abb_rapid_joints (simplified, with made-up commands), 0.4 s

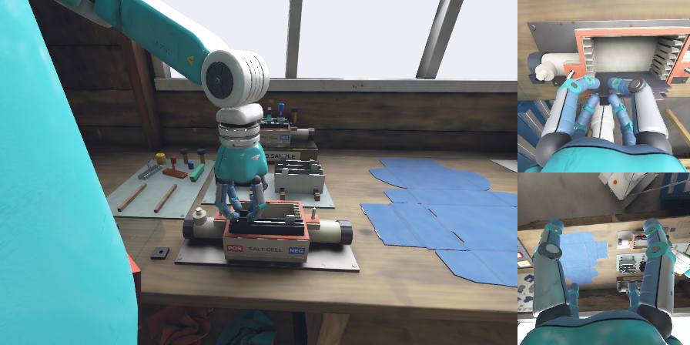R joints 112 17 -52 62 101 -116 -15, 418 29 480, 0 0 -100, 0 100 0, 126, tips 0 -73 123, 72 0 123, 0 72 123, -72 0 123. L joints 59 82 -86 134 -110 64 72, 293 327 88, 0 -3 -100, 100 6 -1, 23, tips 0 18 123, 17 0 123, 0 -18 123, -19 0 123. Torso joints 507. Base. Head 53 28. Camera 132 72 323, 54 70 -47, 79 -61 0
T_ROB_R: MoveAbsJ [112.2,17.1,-52.5,62.4,100.9,-115.7,-14.6], v10, fine, tool0;
T_ROB_R: g_MoveTo 126.1;
T_ROB_R: Set_thumb [0.0,-72.6,123.2];
T_ROB_R: Set_index [72.4,0.0,123.3];
T_ROB_R: Set_middle [0.0,72.4,123.3];
T_ROB_R: Set_ring [-72.4,0.0,123.3];
T_ROB_L: MoveAbsJ [58.5,82.5,-85.9,134.2,-110.2,64.1,72.1], v10, fine, tool0;
T_ROB_L: g_MoveTo 22.6;
T_ROB_L: Set_thumb [0.0,17.5,123.2];
T_ROB_L: Set_index [16.8,0.0,123.2];
T_ROB_L: Set_middle [0.0,-18.4,122.5];
T_ROB_L: Set_ring [-18.6,0.0,122.8];
Set_torso [507.4];
Set_base [0.0,0.0,0.0];
Set_head [52.6,28.0];

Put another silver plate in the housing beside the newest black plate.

T_ROB_R: MoveAbsJ [112.1,17.1,-52.5,62.5,100.9,-115.7,-14.7], v10, fine, tool0;
T_ROB_R: Set_middle [0.0,72.3,123.3];
T_ROB_L: MoveAbsJ [63.3,85.0,-86.3,134.4,-105.1,64.7,59.0], v80, fine, tool0;
T_ROB_L: g_MoveTo 22.0;
T_ROB_L: Set_thumb [0.0,18.4,122.5];
T_ROB_L: Set_index [17.1,0.0,123.4];
T_ROB_L: Set_middle [0.0,-17.4,123.5];
T_ROB_L: Set_ring [-17.9,0.0,122.8];
Set_torso [508.3];
Set_base [-0.3,0.0,0.0];
